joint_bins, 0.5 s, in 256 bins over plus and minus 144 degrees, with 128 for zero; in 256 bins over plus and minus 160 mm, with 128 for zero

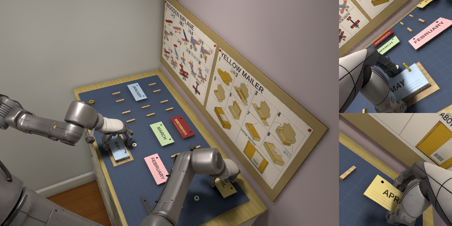R joints 31 35 -42 79 17 -58 54, 722 -302 26, 0 0 -100, 99 -16 0, 54, tips 13 16 134, 26 87 136, 7 86 135, -11 45 67. L joints 8 15 -53 113 -13 -81 50, 475 36 38, 1 0 -100, -99 15 -1, 66, tips 12 -10 134, 26 -92 136, 7 -92 136, -11 -44 71. Torso joints 898. Base. Camera 223 -576 868, 45 55 -70, 81 -58 7

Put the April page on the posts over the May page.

126 129 128 140 126 118 132 128 128 128 128 128 128 128 128 128 128 128 127 129 134 129 133 130 135 123 125 165 128 128 128 128 128 128 128 128 128 128 128 128 128 128 128 128
